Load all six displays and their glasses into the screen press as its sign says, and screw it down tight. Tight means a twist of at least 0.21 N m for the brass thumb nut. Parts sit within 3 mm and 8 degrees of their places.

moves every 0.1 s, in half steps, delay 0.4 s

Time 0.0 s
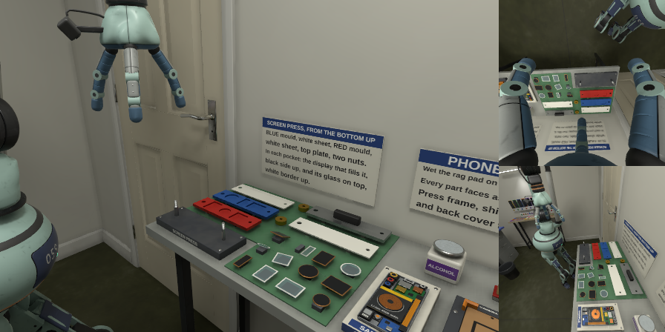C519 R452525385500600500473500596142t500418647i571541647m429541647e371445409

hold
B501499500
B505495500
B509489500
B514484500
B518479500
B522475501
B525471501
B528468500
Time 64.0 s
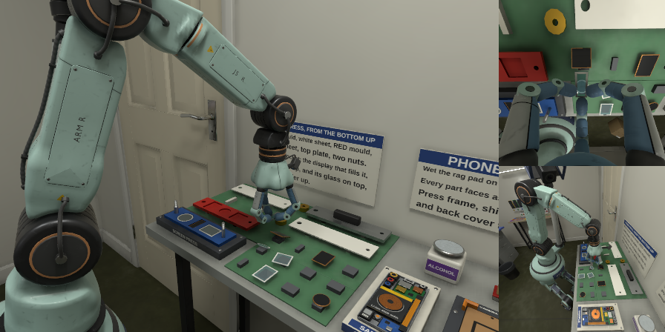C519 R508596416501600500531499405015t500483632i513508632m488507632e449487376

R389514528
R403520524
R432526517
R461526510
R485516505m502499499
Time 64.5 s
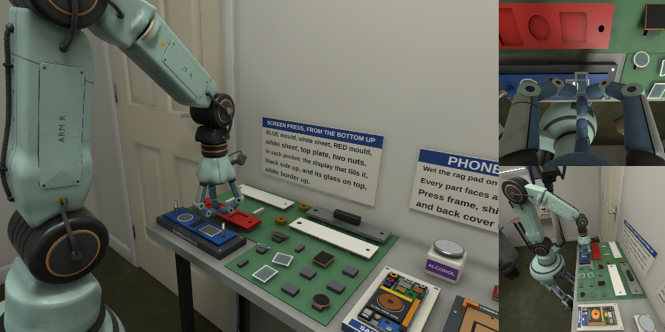C519 R476596424501600499532499405015t500483632i513508632m488507632e436483366

R494506503502500502500t500502499i497498498m501499499
hold
hold
R500512498
R499524496500498500500
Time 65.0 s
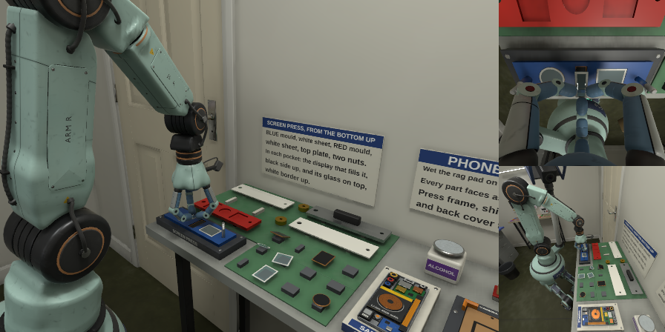C519 R463601427501600499532499405015t500483632i513508632m488507632e437484365

R497524496
R498518498i498498498
Rt500501500i499499500m501500500
Rt500499500i501501500m499501500
R502500500t500497500i502501500m498501500
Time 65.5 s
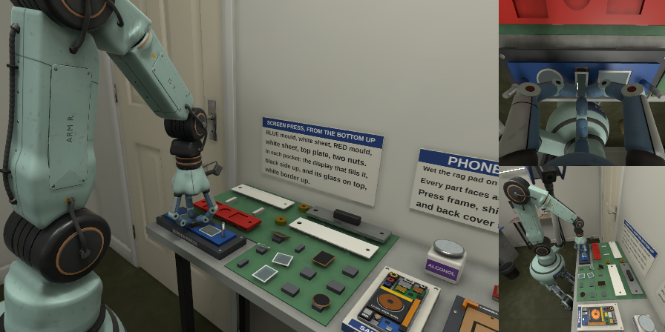C519 R463605427500600500533500405015t500483632i513508632m488507632e437484367

Ri502501500
R500500500t500499500i502501500m497501500
Ri502501500
Rm498501501
hold
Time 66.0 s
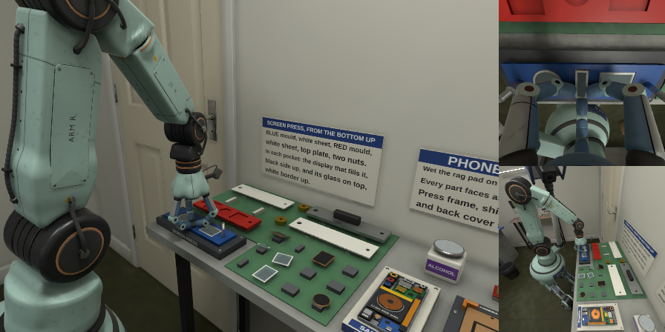C519 R463606426500600500533500406018t500481632i514509632m487508632e438484368

Rm499501501
hold
R500498500
R502482500500498500500
R510462500500492500500
R536446498500476500500
R566440497500456500500t500494500i506503500m495503500
R594452495498436500500t500486503i516509506m484509506
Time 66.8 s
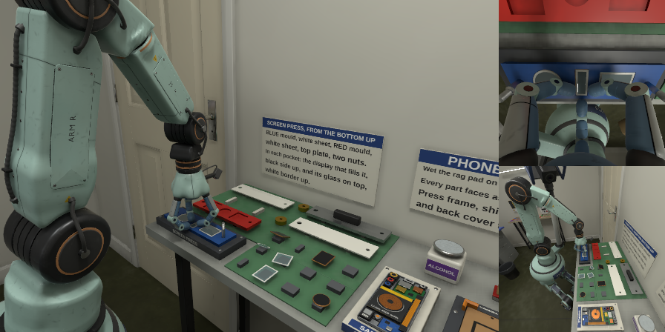C519 R463606426500600500533500405022t500481632i516510632m484509633e438484368

R612464494498422500500t500481510i524514514m476514514
R619480495500418500500t500474513i521512511m479512511
R623488494500416498500i515509507m484509507
R625496494500414498500
R625500496500414498500
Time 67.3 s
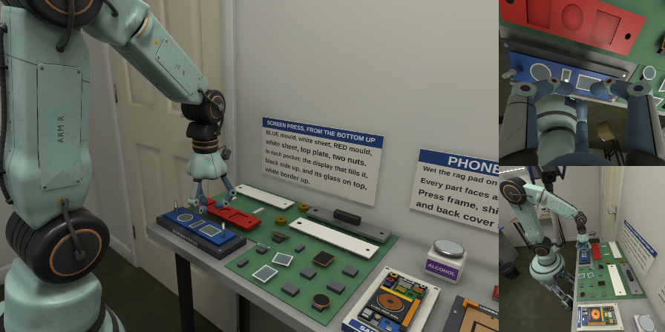C519 R476593426500600500561500421034t500475633i522513634m479512634e435483365

R623502496499416496500
R623504494499416496500t500498500
R621510495500416498500
R621514495498416498500
R609520496500424498500
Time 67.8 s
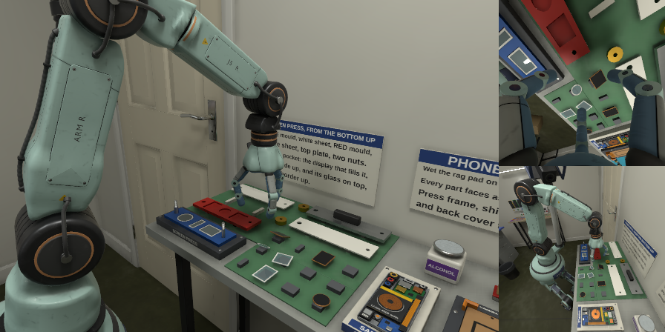C519 R509590425499600501599501487087t500449647i544526646m455526647e449487377

R591526497500436498500
R561532498500458498500
R532532499500478498500
R510518500500492498500
R502506502500498498500
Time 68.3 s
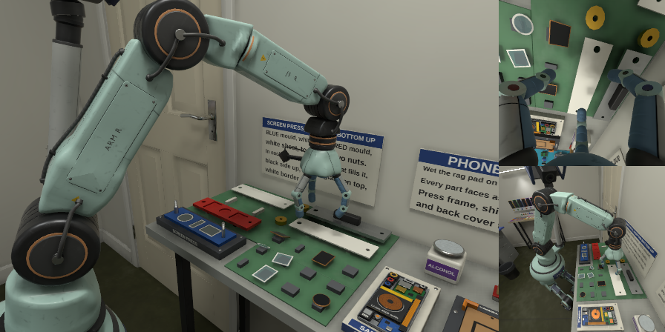C519 R542592423499600500581501559089t500448647i545526646m455526647e470499386

hold
hold
hold
hold
R500514500
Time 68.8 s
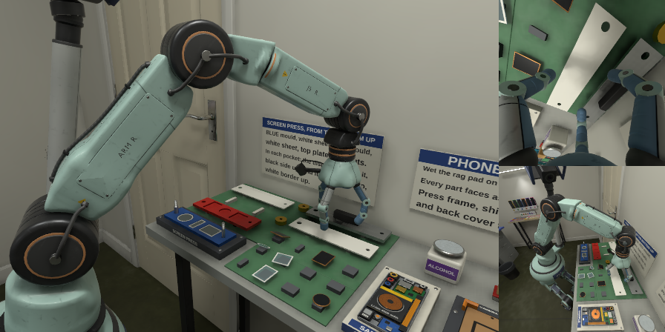C519 R550598423500600500566500575089t500448647i545526646m455526647e477505388

R500530500
R500538500
R500538500
R500534500
R500528500
R500516500
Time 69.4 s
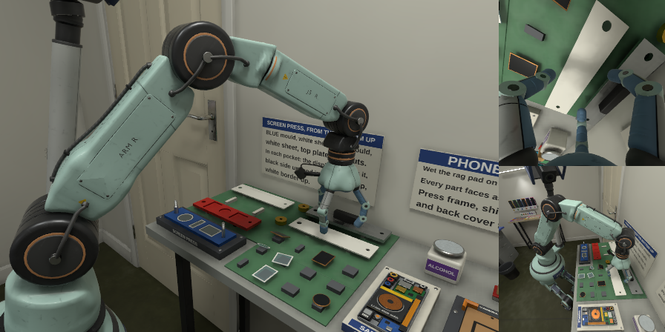C519 R550601423500600500566500575089t500448647i545526646m455526647e478506388

hold
hold
Rt500505500i496497500m505498500
hold
Rt500505500i496497500
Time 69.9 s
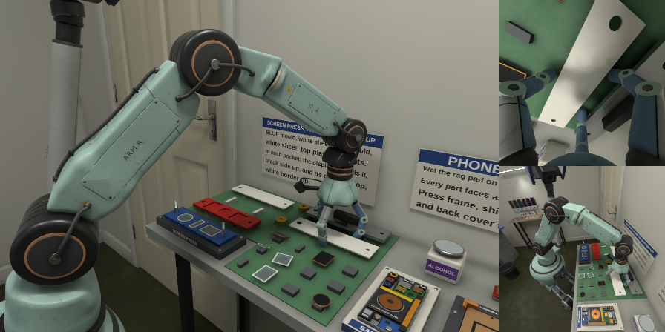C519 R551609423500600500566500575088t500448647i545526646m455526647e480508389

Rt500505500i496497500m504497500
Rt500505499i496498499m504497499
Rt500501500i499500500m501499500
Rt500503500i495497500m504497500
Rt500505500i494496500m506496500
